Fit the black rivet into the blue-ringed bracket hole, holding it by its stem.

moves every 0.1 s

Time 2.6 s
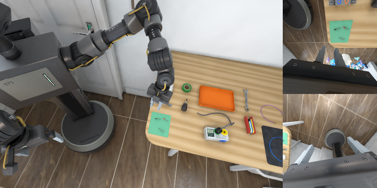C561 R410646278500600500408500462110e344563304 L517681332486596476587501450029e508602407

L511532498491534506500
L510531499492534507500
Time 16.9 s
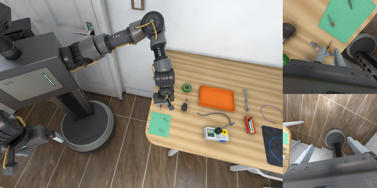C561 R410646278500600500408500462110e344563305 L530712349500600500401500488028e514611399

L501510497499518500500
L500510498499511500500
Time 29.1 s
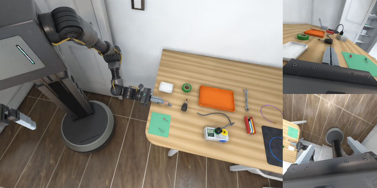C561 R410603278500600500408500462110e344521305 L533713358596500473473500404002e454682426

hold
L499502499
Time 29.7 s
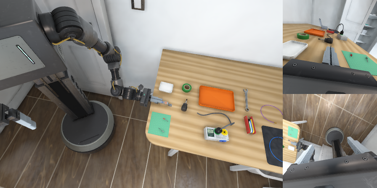C561 R410603278500600500408500462110e344521305 L533714358596500474474501404002e453683425

L499501499
hold
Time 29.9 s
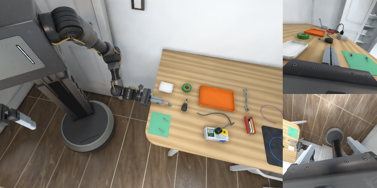C561 R410603278500600500408500462110e344521305 L532715358597500474474501403002e453683425

hold
L500500499
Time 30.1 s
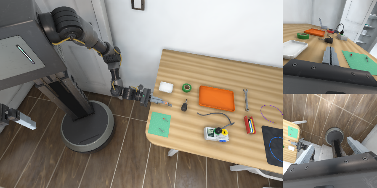C561 R410603278500600500408500462110e344521305 L532715358597500474474501403002e453683425

hold
L500500499500500501522
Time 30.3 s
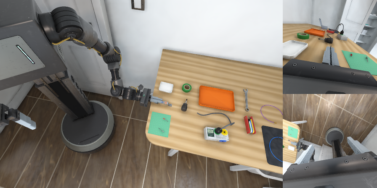C561 R410603278500600500408500462110e344521305 L532715358597500474474501403002e453683425

hold
hold
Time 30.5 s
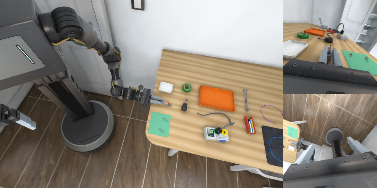C561 R410603278500600500408500462110e344521305 L532715357597501474474500403023e453683425

hold
L499499501
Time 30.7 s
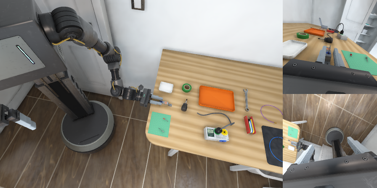C561 R410603278500600500408500462110e344521305 L532715357597501474474500403024e453683425

L495495502
L488490504
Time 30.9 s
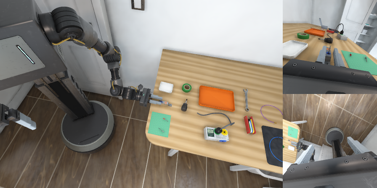C561 R410603278500600500408500462110e344521305 L531714358597501474474500403024e453682426

L477484506e482498516
L470479508e474498519
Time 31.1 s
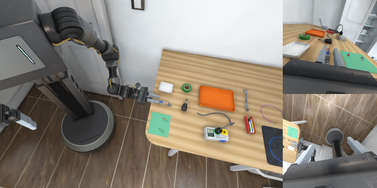C561 R410603278500600500408500462110e344521305 L526710359597501474474500403024e450682429

L469478509e470498519
L473481508e472498515
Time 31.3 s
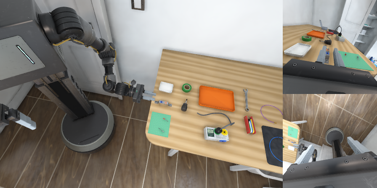C561 R410603278500600500408500462110e344521305 L520706361597501474474500403024e444681433

L481488505e479499510
L489492503
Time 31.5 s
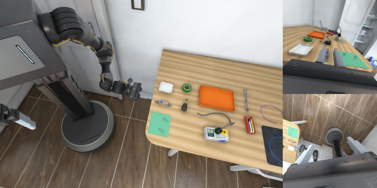C561 R410603278500600500408500462110e344521305 L516703362597501474474500403024e440681435

L495496501
hold
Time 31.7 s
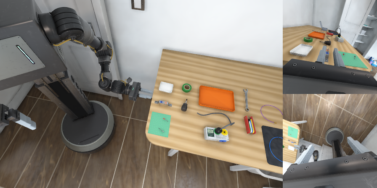C561 R410603278500600500408500462110e344521305 L516703362597501474474500403024e439681436

hold
hold
hold
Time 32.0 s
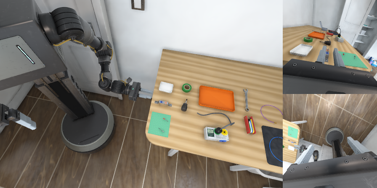C561 R410603278500600500408500462110e344521305 L516703362597501474474500403024e439681436

hold
hold
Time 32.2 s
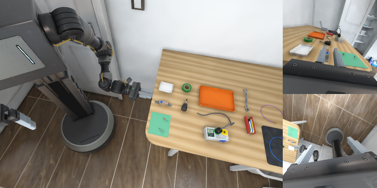C561 R410603278500600500408500462110e344521305 L516703362597501474474500403024e439681436

hold
hold
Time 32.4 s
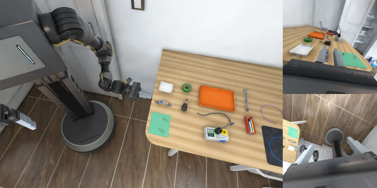C561 R410603278500600500408500462110e344521305 L516703362597501474474500403024e439681436

hold
hold
